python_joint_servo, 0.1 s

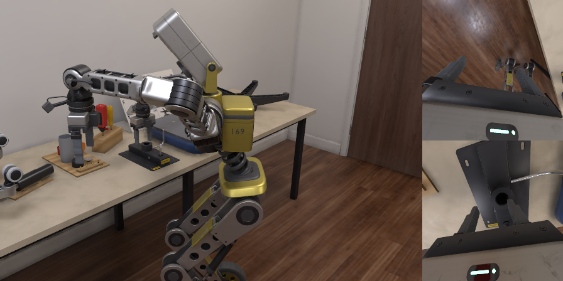R joints 108 88 -124 121 -98 75 79, 325 -379 753, 1 0 -100, -71 -71 -1, 63. L joints -13 127 24 95 126 -93 18, 389 381 1032, 0 0 -100, 0 -100 0, 110. Torso joints 282. Base. Camera 75 1511 1528, -3 -93 -38, -100 2 2
right.servo_j([1.885, 1.533, -2.163, 2.112, -1.710, 1.314, 1.378])
right.gripper.move(0.063)
left.servo_j([-0.233, 2.217, 0.420, 1.653, 2.206, -1.628, 0.318])
left.gripper.move(0.110)
torso.move(0.282)
base.move(0.000, 0.000, 0.000)

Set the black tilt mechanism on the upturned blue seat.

right.servo_j([1.893, 1.581, -2.148, 2.134, -1.715, 1.345, 1.356])
left.servo_j([-0.234, 2.217, 0.420, 1.652, 2.206, -1.627, 0.317])
